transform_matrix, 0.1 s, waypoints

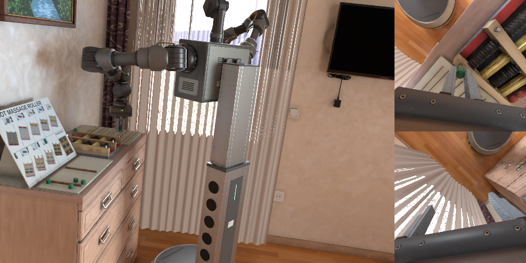R 345 -452 347, 0 0 -100, 0 100 0, 110. L 441 231 97, 0 0 -100, 44 90 0, 17. Base. Camera -1060 1475 601, 60 -76 -24, -76 -64 11
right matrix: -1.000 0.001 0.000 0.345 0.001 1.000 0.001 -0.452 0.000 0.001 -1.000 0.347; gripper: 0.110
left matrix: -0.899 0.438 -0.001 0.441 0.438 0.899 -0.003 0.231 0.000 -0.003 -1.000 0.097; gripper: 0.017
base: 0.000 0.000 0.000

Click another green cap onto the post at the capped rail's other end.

right matrix: -1.000 0.001 0.000 0.344 0.001 1.000 0.001 -0.451 0.000 0.001 -1.000 0.347
left matrix: -0.898 0.440 -0.003 0.441 0.440 0.898 0.003 0.232 0.004 0.002 -1.000 0.080; gripper: 0.000
base: 0.000 0.000 0.001
